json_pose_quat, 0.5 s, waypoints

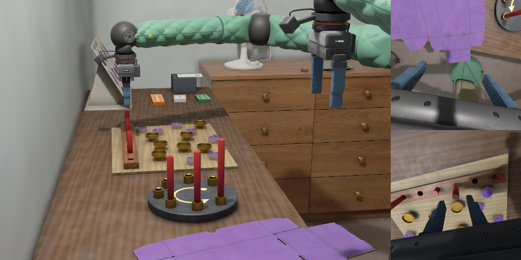R 929 -448 148, 0 0 -100, 7 -100 0, 40. L 518 292 324, 0 0 -100, 0 -100 0, 110. Base. Camera 843 1270 548, -8 -96 -28, -100 8 0
{"right": {"position": [0.929, -0.448, 0.148], "rotation": [0.001, -0.999, -0.036, -0.001], "gripper": 0.040}, "left": {"position": [0.518, 0.292, 0.324], "rotation": [0.001, -1.000, -0.001, 0.001], "gripper": 0.110}, "base": [0.000, 0.000, 0.000]}

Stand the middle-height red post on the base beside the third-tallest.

{"right": {"position": [0.929, -0.448, 0.104], "rotation": [0.000, -0.999, -0.036, -0.001]}, "left": {"position": [0.517, 0.292, 0.324]}}
